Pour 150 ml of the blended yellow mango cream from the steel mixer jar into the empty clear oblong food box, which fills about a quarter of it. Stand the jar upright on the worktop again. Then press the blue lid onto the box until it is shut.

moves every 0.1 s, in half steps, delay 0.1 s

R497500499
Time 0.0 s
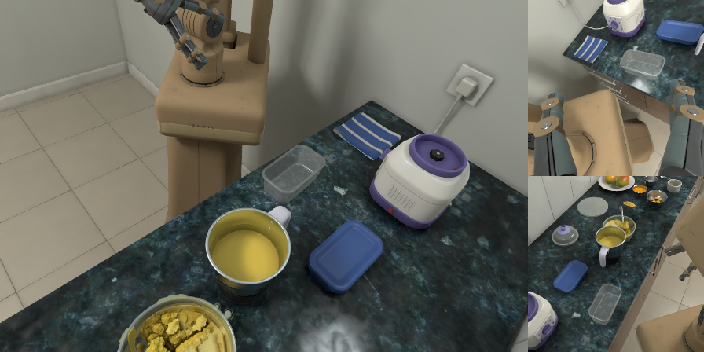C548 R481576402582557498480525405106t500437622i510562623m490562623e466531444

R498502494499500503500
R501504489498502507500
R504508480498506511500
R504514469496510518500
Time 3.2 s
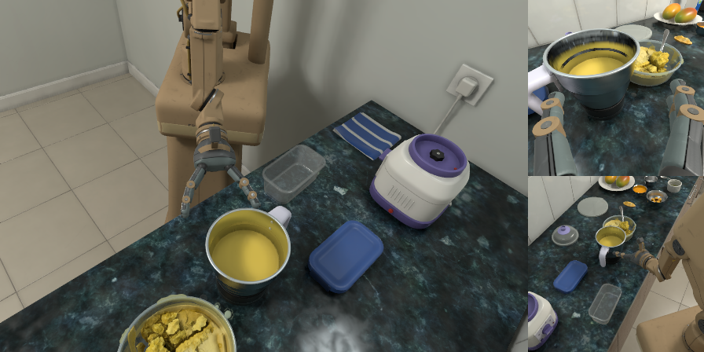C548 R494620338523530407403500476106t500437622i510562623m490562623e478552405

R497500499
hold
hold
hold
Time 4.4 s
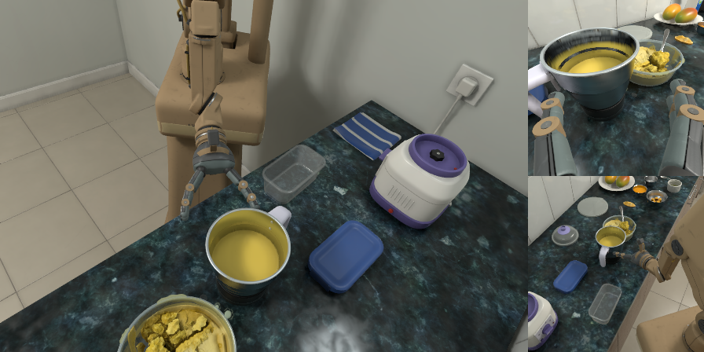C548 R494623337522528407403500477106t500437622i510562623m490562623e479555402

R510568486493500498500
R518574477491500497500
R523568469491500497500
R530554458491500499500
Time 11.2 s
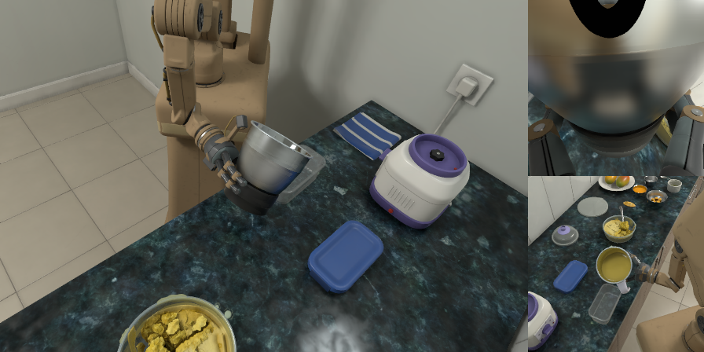C548 R507624356567513427451434443095t500444623i510554624m490552624e468563397

R491484497478504522500
R492484496474502523500
R495486497474500522500
R497486499474500522500
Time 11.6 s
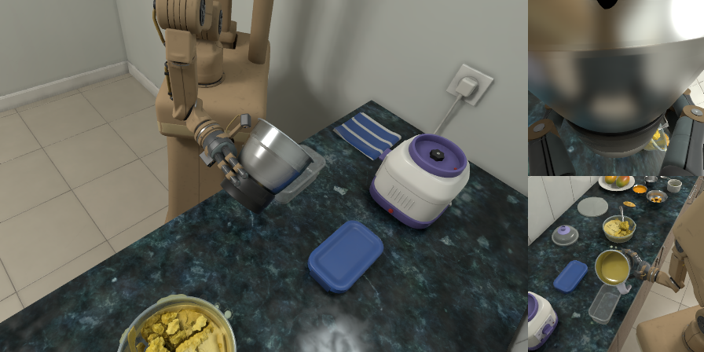C548 R506621355564511424464417458095t500443622i510553624m490552624e469562397

R499486503474500522500
R502480506474500522500t500539499i500471501m500472500
R502476506475500521500
R502478506480500517500
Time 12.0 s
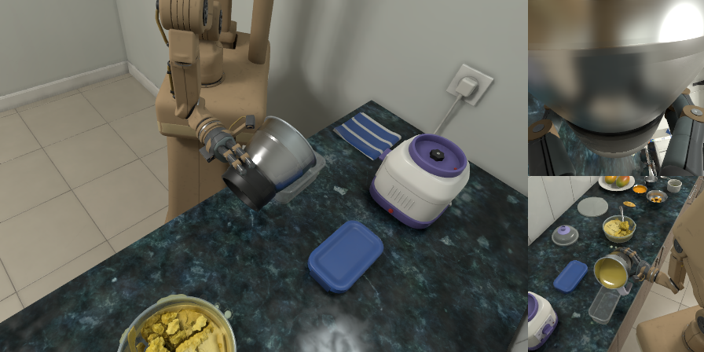C548 R506618355562506422480405477095t500442622i510552624m490551624e471561398

R502482506485500511500
hold
R498494501500500500500
hold
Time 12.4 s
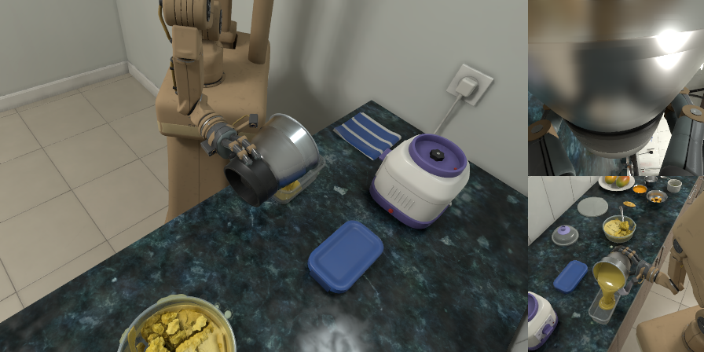C548 R507616356562504421486402484095t500442622i510552624m490550624e471560399

R496498501
hold
hold
hold
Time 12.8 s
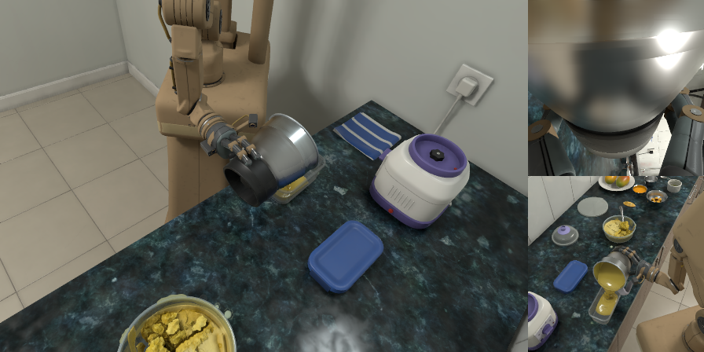C548 R506616356562504421486402484095t500442622i510552624m490551624e471560398

hold
hold
hold
hold
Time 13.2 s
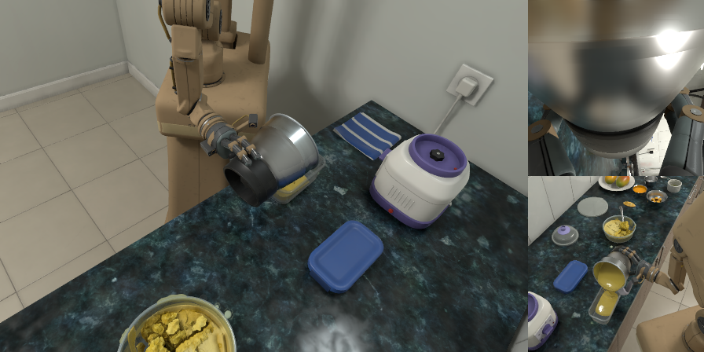C548 R507616356562504421486402484095t500442622i510552624m490551624e471560398

hold
hold
hold
hold
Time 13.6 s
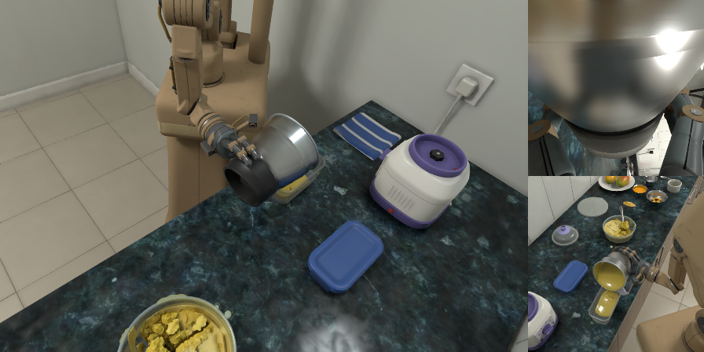C548 R507616356562504421486402484095t500442622i510552624m490551624e471560398

hold
hold
hold
R496506499509500490500
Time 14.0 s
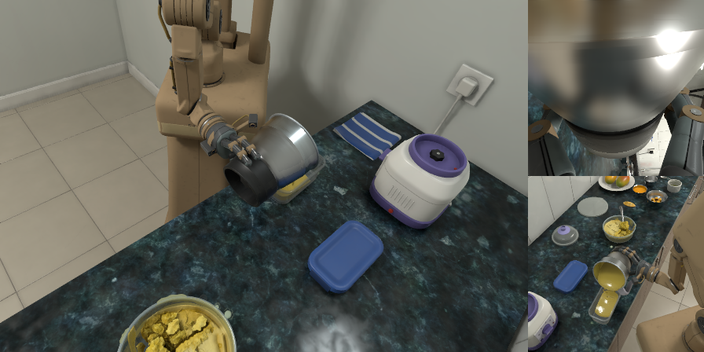C548 R507616356562504421486402484095t500442622i510552624m490551624e471560398

R494514496518500484500
R492518494525500479500
R492516496526500477500
R495512497525500479500
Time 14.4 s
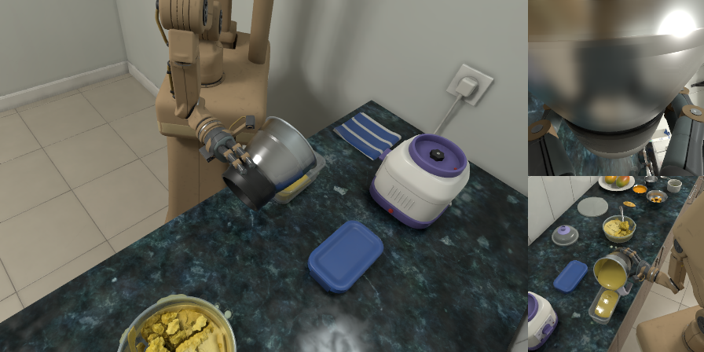C548 R506620355563508422473409469095t500442622i510552624m490551624e470562397

R497508499521500482500
R498502501515500487500
R496500501508500493500
R496498501505500496500
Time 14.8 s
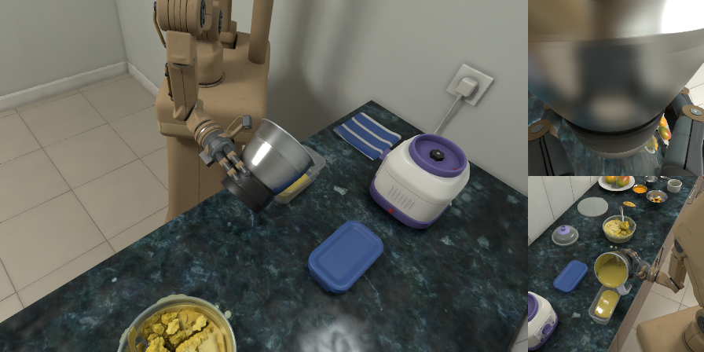C548 R505621355563510423465415460095t500442622i510552624m490551624e469562397

R498498501503500497500
R498498501503500497500
R498498501505500496500
hold
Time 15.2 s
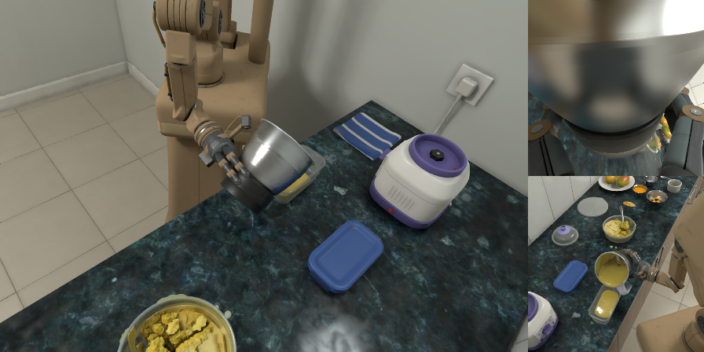C548 R505622355564511424464417458095t500442622i510552624m490551624e469562397

R499498503503500495500
R499498503503500495500
R498498501505500496500
R498498501506500494500
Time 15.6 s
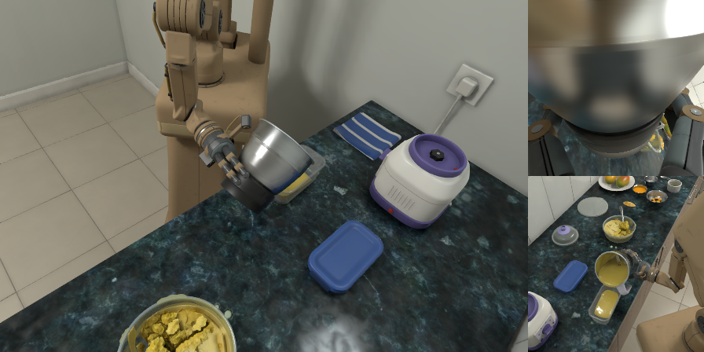C548 R506622355564511424462418457095t500442622i510552624m490551624e469562397

R499498503509500490500
R499502504516500486500
R499506504523500482500
R499506503526500477500
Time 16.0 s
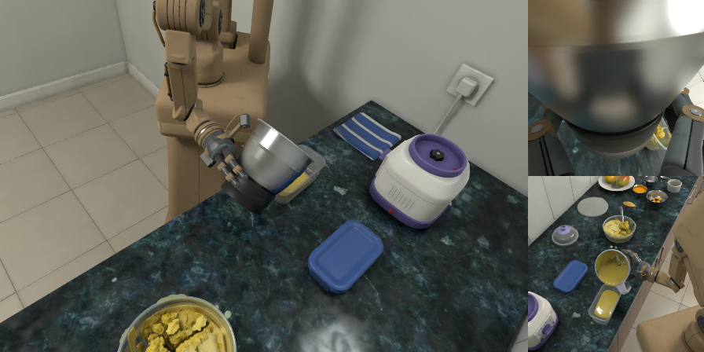C548 R506623355565513425455427448095t500442622i510552624m490551624e469562397

R494506500528500476500
R482500489528500476500
R469494477528502476500
R454492465528502476500
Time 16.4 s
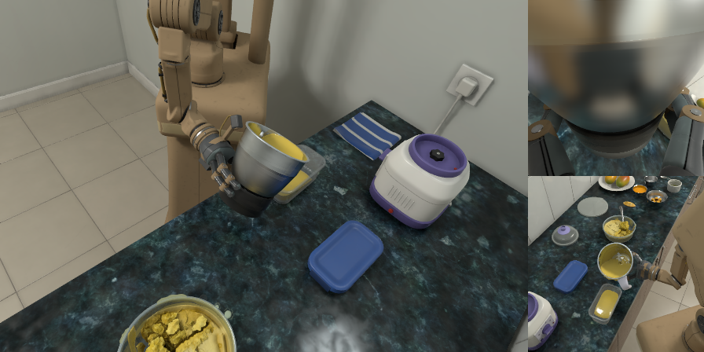C548 R503624353567516428444448436095t500442622i510552624m490551624e465561398

R443492456528502476500
R437496450526504477500
R433502446526506477500
R431510445525506475500
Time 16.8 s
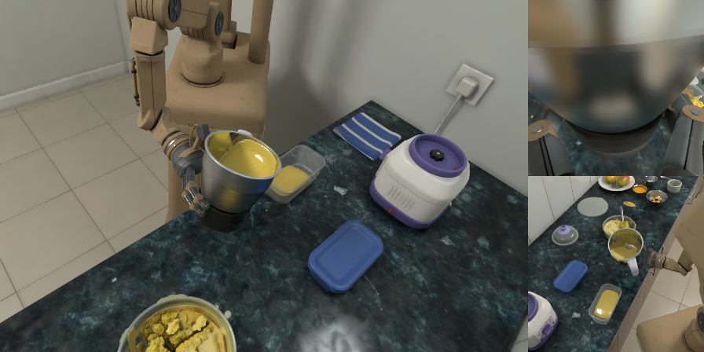C548 R490624342569518430435472429095t500443622i510552624m490551624e456563399

R430518443525506475500
R431530445524506477500
R434540448521506480500
R443550456513506487500t500539499i500471500m500471500
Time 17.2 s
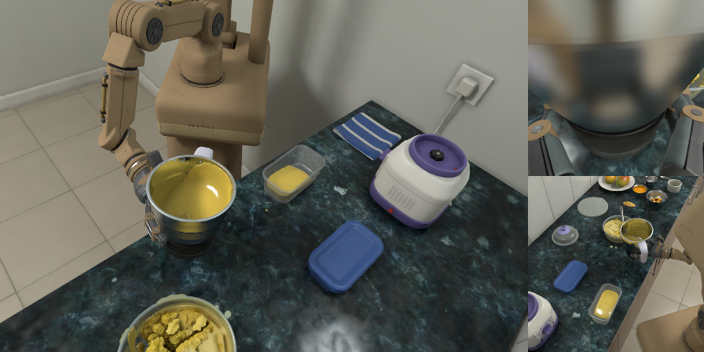C548 R475631330570519431431496428095t500443622i510553624m490551624e448576397

R456558464506506492500
R471554476503506495500
R484542489
R492524496
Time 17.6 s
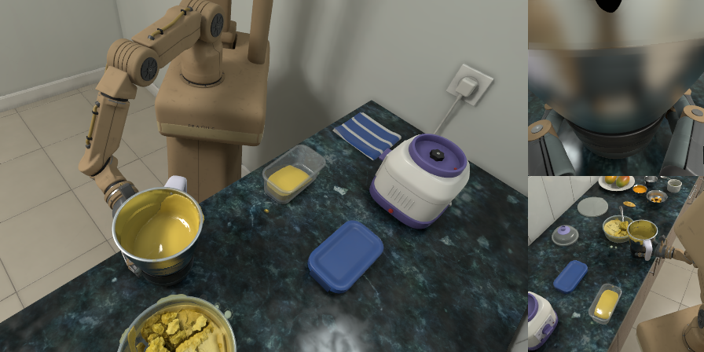C548 R468642324569518430429501430094t500444622i510553623m490552623e445593397

R497510499
R498502501
hold
hold
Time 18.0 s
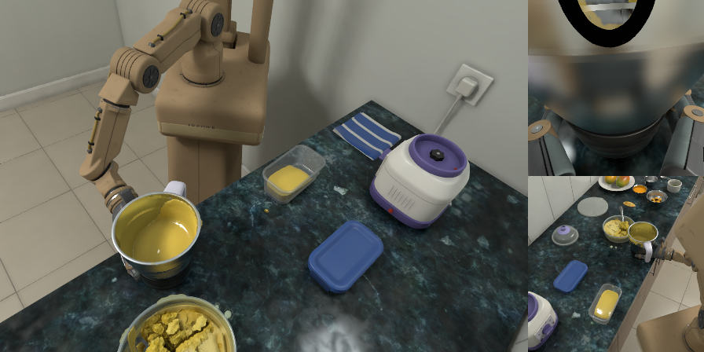C548 R468644324569518429428500430095t500444622i510553623m490552623e445595397

hold
hold
hold
hold
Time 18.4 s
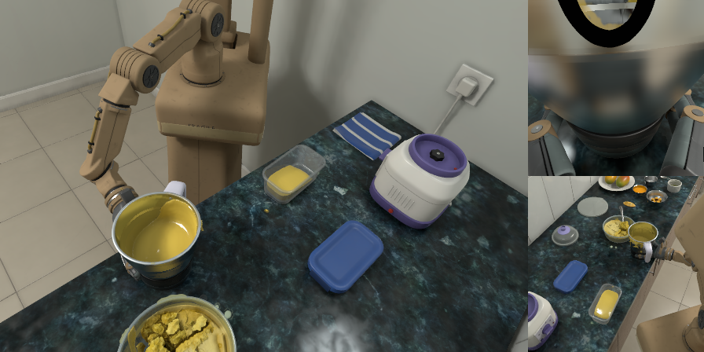C548 R468644324568518429428500430095t500444622i510553623m490552623e445594397

hold
hold
hold
hold
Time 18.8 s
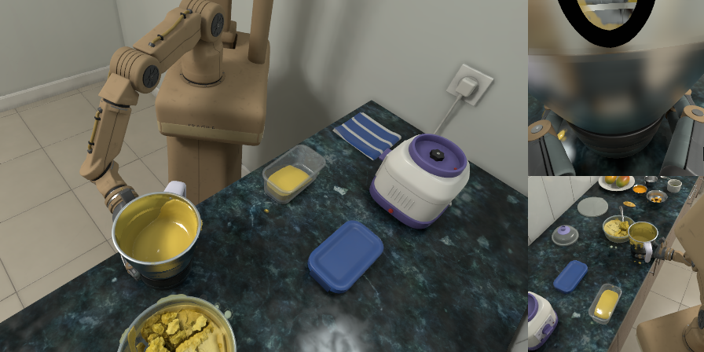C548 R468644324568518429428500430095t500444622i510553623m490552623e445594397

hold
hold
hold
hold
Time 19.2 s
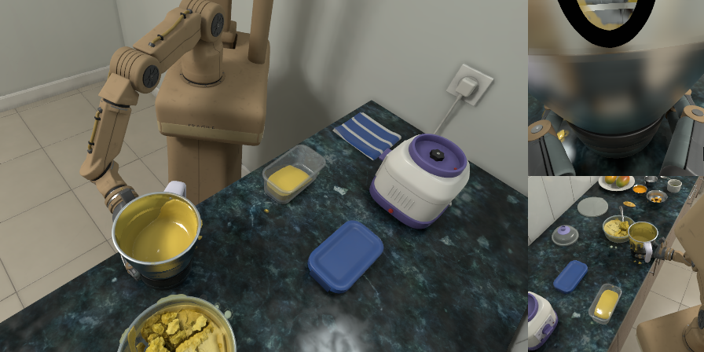C548 R468644324568518429428500430095t500444622i510553623m490552623e445594397

hold
hold
hold
hold
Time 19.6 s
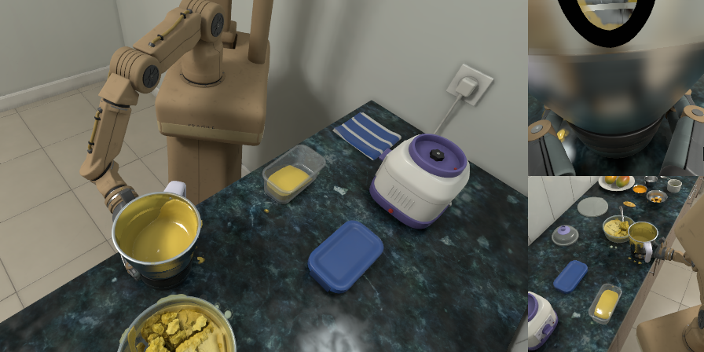C548 R468644324568518429428500430095t500444622i510553623m490552623e445594397

hold
hold
hold
hold
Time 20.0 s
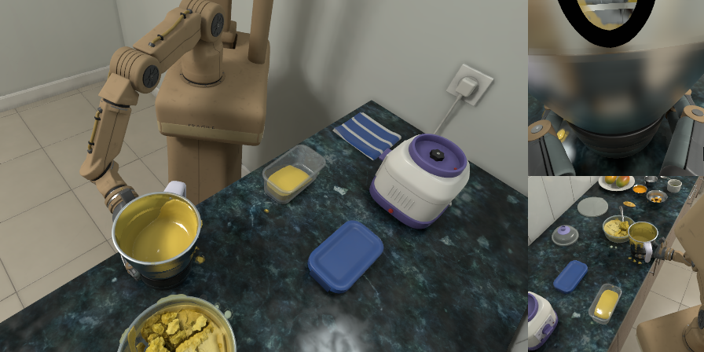C548 R468644324568518429428500430095t500444622i510553623m490552623e445594397

hold
hold
hold
R497498499
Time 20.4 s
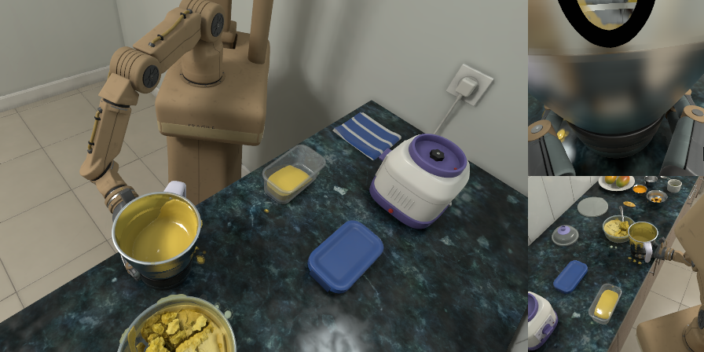C548 R468644324568518429428500430095t500444622i510553623m490552623e445594397

hold
hold
hold
R498498501
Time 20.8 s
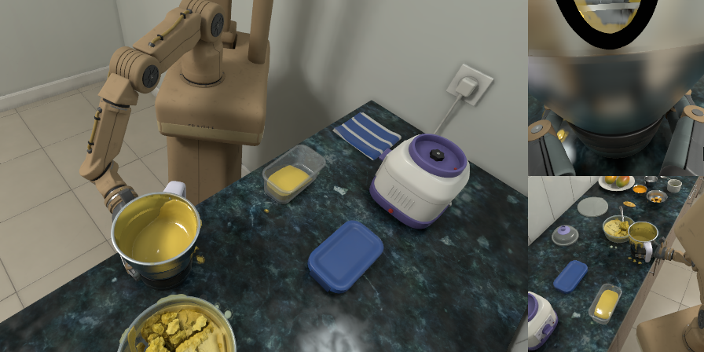C548 R468644324568518429428500430095t500444622i510553623m490552623e445594397

hold
hold
hold
Rt500539499m500471500
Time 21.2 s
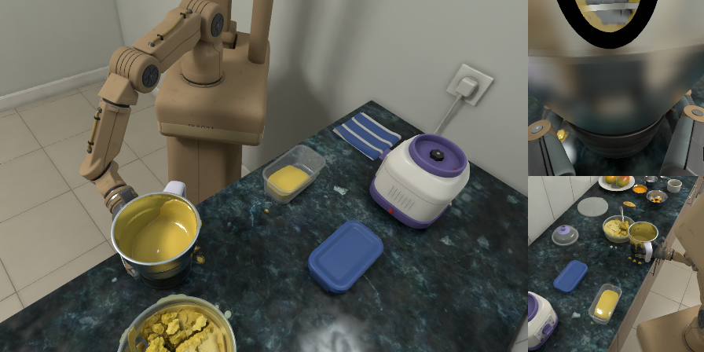C548 R468644324568518429428500430095t500444622i510553623m490552623e445594397

R498502501500500500500t500534501i500474501m500475501
R500502500t500517504i500489503m500491503
R500502500t500498502i500505501m500506501
Rt500493500i500507500m500508500
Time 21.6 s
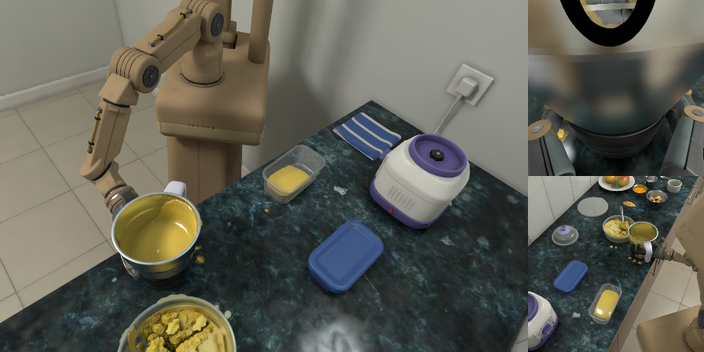C548 R468644325568518429428500430097t500443623i510556624m490554624e445594397

Rt500493499i500509499m500510498
R499502498t500494499i500506499m500506499
Rt500498500i500502500
hold
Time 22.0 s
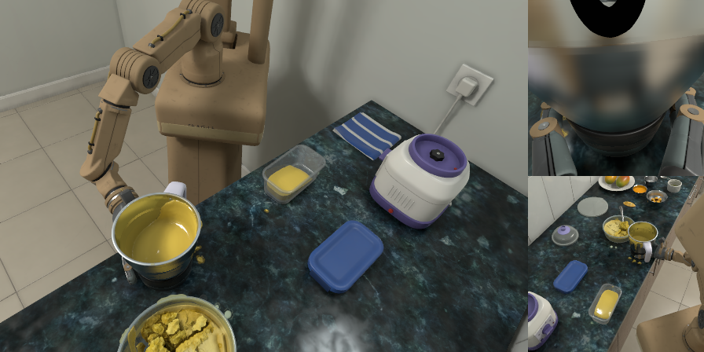C548 R468644324568518429428500430106t500436622i510564623m490563623e445595397

Rm500499500
hold
hold
hold
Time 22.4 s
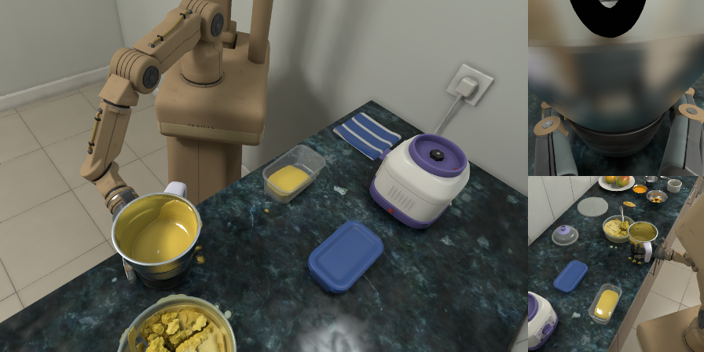C548 R468644324568518429428500430106t500436622i510563623m490562623e445595397

R492498503
R484496508503500503500
R467492513509500508500
R450486521513500513500
